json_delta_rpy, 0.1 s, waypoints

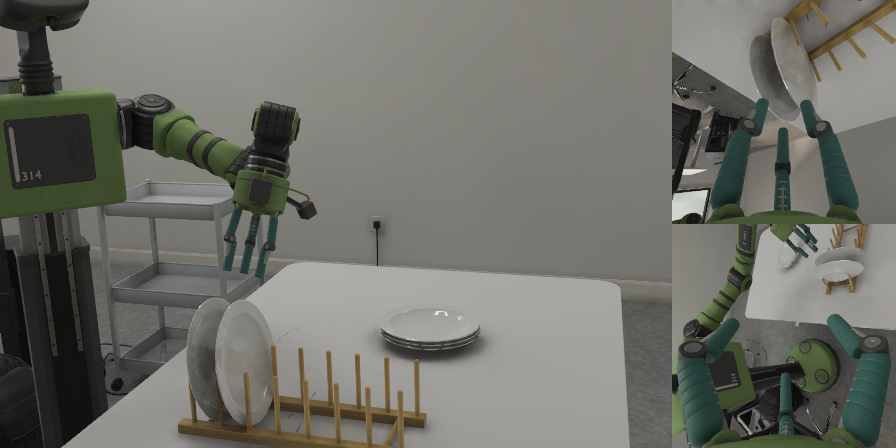R 480 -131 464, -2 82 -57, 96 -13 -23, 102. L 615 207 233, 16 -36 -92, 80 59 -8, 44. Camera 1728 -178 598, -87 43 -25, 45 89 -4

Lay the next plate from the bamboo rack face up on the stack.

{"right": {"position": {"x": -0.4, "y": 0.5, "z": 0.4}}, "left": {"position": {"x": 4.5, "y": -9.0, "z": -2.0}, "rotation": {"roll": 1.1, "pitch": 2.1, "yaw": 2.4}}}
